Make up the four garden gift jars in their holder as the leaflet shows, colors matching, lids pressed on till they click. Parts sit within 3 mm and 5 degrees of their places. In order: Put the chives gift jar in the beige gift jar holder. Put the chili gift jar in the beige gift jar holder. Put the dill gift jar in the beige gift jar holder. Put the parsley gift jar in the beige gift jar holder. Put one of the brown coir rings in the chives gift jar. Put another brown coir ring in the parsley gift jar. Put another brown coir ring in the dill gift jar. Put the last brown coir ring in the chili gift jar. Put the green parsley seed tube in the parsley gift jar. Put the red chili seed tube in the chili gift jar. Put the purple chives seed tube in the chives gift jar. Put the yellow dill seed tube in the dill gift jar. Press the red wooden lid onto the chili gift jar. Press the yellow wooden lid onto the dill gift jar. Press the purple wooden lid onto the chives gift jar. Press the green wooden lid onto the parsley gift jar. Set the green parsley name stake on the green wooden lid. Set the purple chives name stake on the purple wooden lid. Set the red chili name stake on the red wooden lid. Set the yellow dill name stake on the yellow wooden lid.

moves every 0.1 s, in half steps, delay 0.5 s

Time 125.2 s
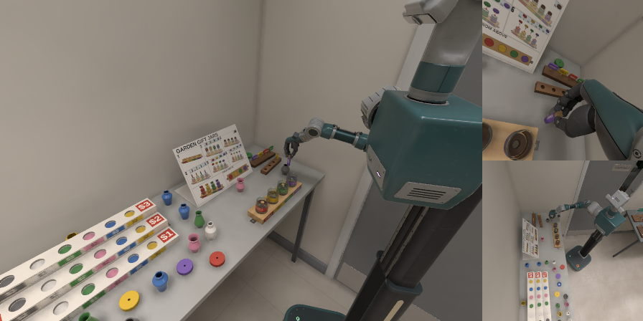C532 R572653507499600501444499583005t515536624i525557625m506556625r490543556l478542551e659610450

R497514497
R499504496
hold
hold
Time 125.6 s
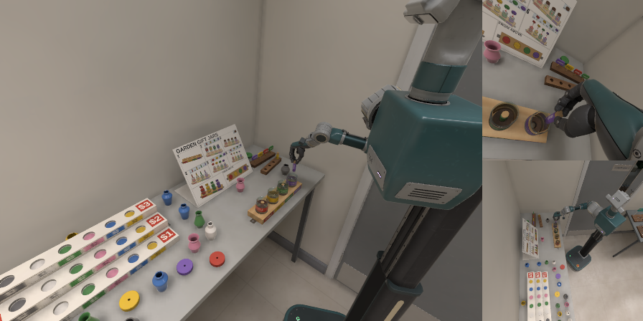C532 R575654495500600500444500583005t515536624i524558626m506556625r490543556l478542551e665610440

hold
hold
R497500499
R496500499
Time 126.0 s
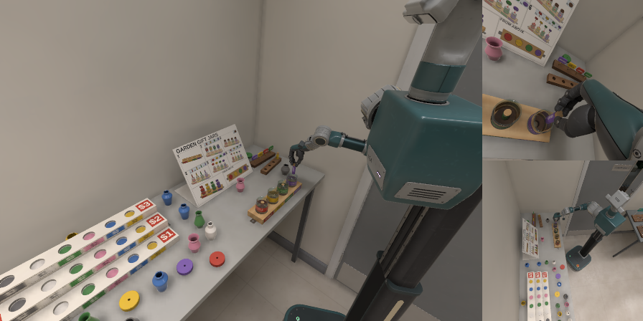C532 R575657494500600500444500583005t515536624i524558626m506556625r490543556l478542551e665611439

hold
R497500499
Ri498490496m500496498
hold
R499504498
R501520496501500504500
R501540496500500506500
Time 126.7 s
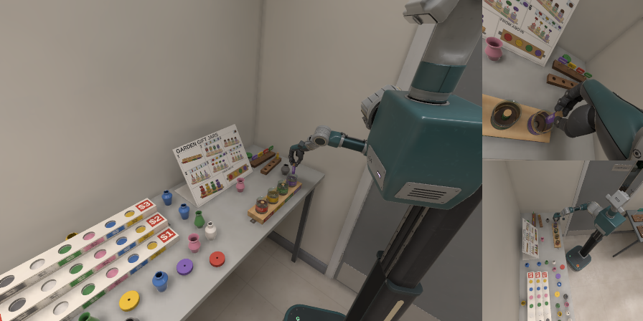C532 R575657495500600500444500583005t515536624i524558626m506556625r490543556l478542551e664611439

R502554493500500506500
R500556494500500506500
R499550496
R499542498
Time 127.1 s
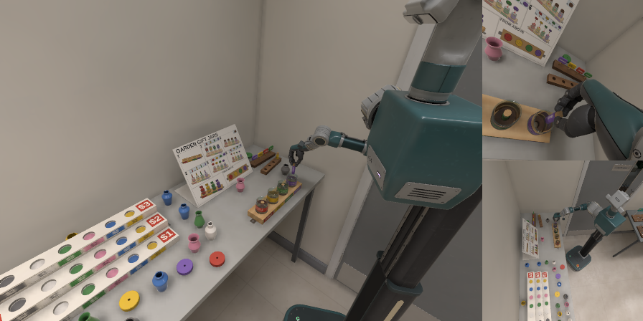C532 R575657495500600500444500583005t515536624i524557626m506556625r490543556l478542551e664611439

R500528500
R499518498
R497510499
R499508498
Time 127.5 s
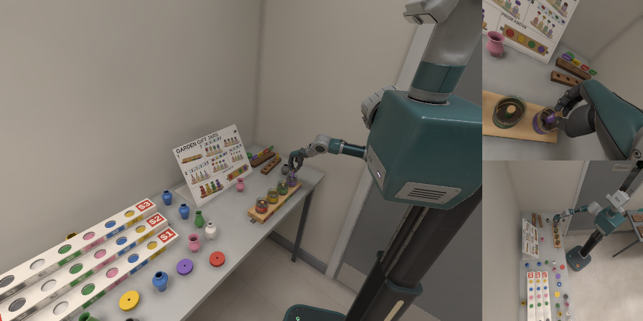C532 R575667494496600500444498583005t515536624i524557626m506556625r490543556l478542551e664614434

hold
hold
hold
R497498499t501507498i499495498m500498499
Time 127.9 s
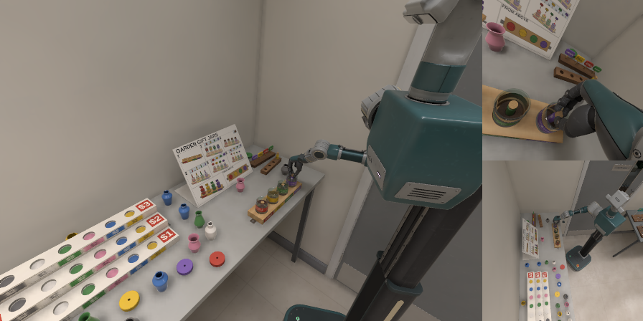C532 R575673494495600500444497583005t515536624i524557626m506556625r490543556l478542551e663615432

R497496499t500499500i500499500m500499500
R497494499i500501500m500501500
R499492498t500499500i500502500m500502500
R499476498t500499500i500502500m500503500
R499460503t500498500i500503500m500503500
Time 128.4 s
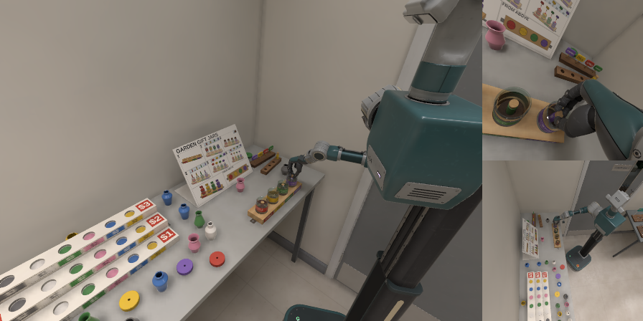C532 R575675494495600500444497583005t515536624i524557626m506556625r490543556l478542551e662616431

R496454520t500496500i499505500m500505500r500498504l500499503e505480536
R493460544i499504500e497478556
R487474578499500498500i500502500r500498507l501498506
R482488602
